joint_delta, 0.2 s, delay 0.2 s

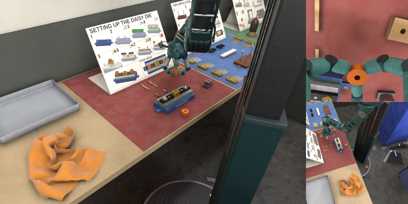R joints 79 18 71 35 -109 65, 213 -348 60, -1 0 -100, -74 -67 1, 24, tips 0 -20 135, 17 10 135, -18 10 136. Torso joints 828. Base. Camera 30 685 656, 22 -77 -59, -96 -29 3

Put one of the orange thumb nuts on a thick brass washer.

R501500501500499499486t500504497i493496496m508495496 B426500499
